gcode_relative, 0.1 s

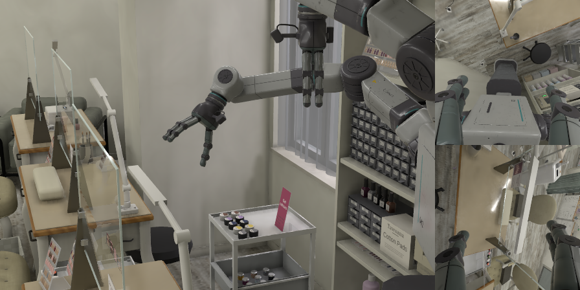R 656 -478 1305, 49 42 -76, 60 48 64, 126, tips 0 -75 146, 12 74 147, -12 74 147. L 339 -20 1567, 0 0 -100, 0 -100 0, 126, tips 0 75 145, 12 -74 147, -12 -74 147. Camera 431 1316 1842, 7 -96 -28, -100 -7 -1

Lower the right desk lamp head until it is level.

M2
